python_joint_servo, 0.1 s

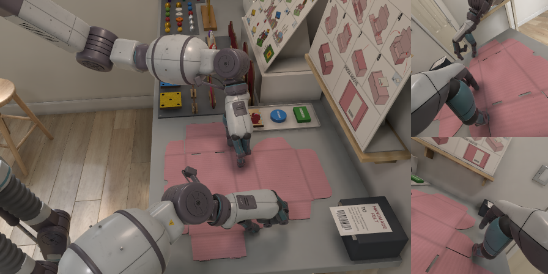R joints 35 41 -48 101 1 -45 63, 718 -172 31, 35 14 -93, 94 0 35, 27, tips 20 26 153, 22 93 154, 9 55 93. L joints 42 24 -35 83 65 -75 -53, 675 82 23, 1 0 -100, -19 98 0, 45, tips 22 -12 153, 21 -101 154, 8 -54 93. Torso joints 553. Base. Camera 554 -675 775, 3 74 -67, 100 -7 -2
right.servo_j([0.609, 0.713, -0.839, 1.762, 0.024, -0.777, 1.105])
right.gripper.move(0.027)
right.move_thumb(0.020, 0.026, 0.153)
right.move_index(0.022, 0.093, 0.154)
right.move_middle(0.009, 0.055, 0.093)
left.servo_j([0.740, 0.424, -0.603, 1.456, 1.143, -1.307, -0.918])
left.gripper.move(0.045)
left.move_thumb(0.022, -0.012, 0.153)
left.move_index(0.021, -0.101, 0.154)
left.move_middle(0.008, -0.054, 0.093)
torso.move(0.553)
base.move(0.000, 0.000, 0.000)

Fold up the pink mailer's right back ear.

right.servo_j([0.615, 0.697, -0.835, 1.758, 0.007, -0.780, 1.106])
right.gripper.move(0.031)
right.move_thumb(0.021, 0.022, 0.153)
left.servo_j([0.739, 0.420, -0.603, 1.438, 1.141, -1.295, -0.936])
left.gripper.move(0.044)
left.move_thumb(0.021, -0.014, 0.153)
left.move_index(0.022, -0.103, 0.155)
torso.move(0.551)
